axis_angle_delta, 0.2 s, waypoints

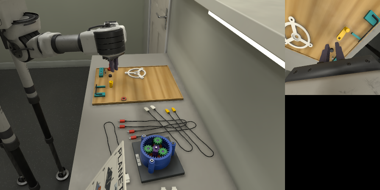R 561 206 89, 1 0 -100, -71 -71 0, 18. Base. Camera 587 -802 641, 11 80 -59, 99 -12 2

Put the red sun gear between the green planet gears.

position: -1.2 5.6 -0.2; rotation: 0.00 0.00 1.00 1.5
base: 0.0 0.0 0.0
